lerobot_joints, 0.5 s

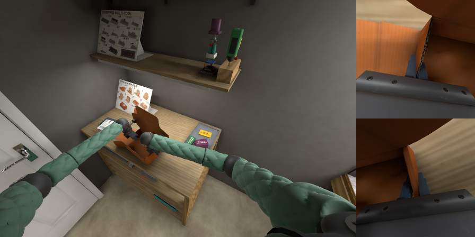R joints 40 15 -67 91 27 -99 110, 716 45 38, 19 -20 -96, -74 -67 -1, 15. L joints 46 32 -61 73 60 -66 -17, 895 216 17, 18 -21 -96, -76 -65 1, 3. Torso joints 945. Base. Camera 147 -11 852, 74 -12 -66, -16 -99 0
{"right_j1.pos": 39.8, "right_j2.pos": 15.2, "right_j3.pos": -67.0, "right_j4.pos": 90.5, "right_j5.pos": 26.8, "right_j6.pos": -99.0, "right_j7.pos": 109.6, "right_grip.pos": 13, "left_j1.pos": 46.1, "left_j2.pos": 32.5, "left_j3.pos": -61.0, "left_j4.pos": 73.0, "left_j5.pos": 59.7, "left_j6.pos": -65.7, "left_j7.pos": -16.9, "left_grip.pos": 2, "t1.pos": 944.6, "forward.pos": 0.0, "left.pos": 0.0, "turn_left.pos": 0.0}

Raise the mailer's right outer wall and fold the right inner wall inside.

{"right_j1.pos": 39.2, "right_j2.pos": 14.9, "right_j3.pos": -67.4, "right_j4.pos": 88.7, "right_j5.pos": 26.0, "right_j6.pos": -97.8, "right_j7.pos": 109.2, "right_grip.pos": 8, "left_j1.pos": 45.7, "left_j2.pos": 32.0, "left_j3.pos": -61.4, "left_j4.pos": 71.6, "left_j5.pos": 59.5, "left_j6.pos": -64.8, "left_j7.pos": -18.0, "left_grip.pos": 13, "t1.pos": 943.6, "forward.pos": -0.1, "left.pos": -0.1, "turn_left.pos": 0.0}
